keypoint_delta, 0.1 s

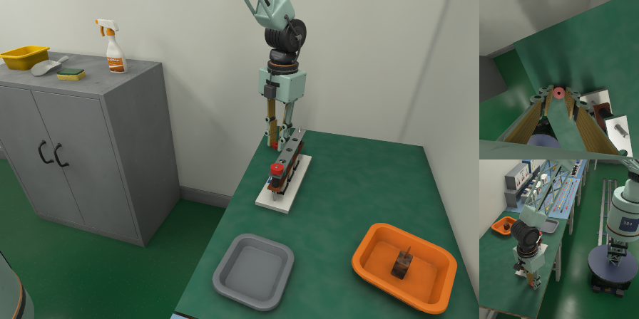R 125 515 875, 0 100 0, 68 0 -73, 33. Base. Camera 543, 0 56 83, 100 0 0

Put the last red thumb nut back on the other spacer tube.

R500500500522500476478500524 B500500500
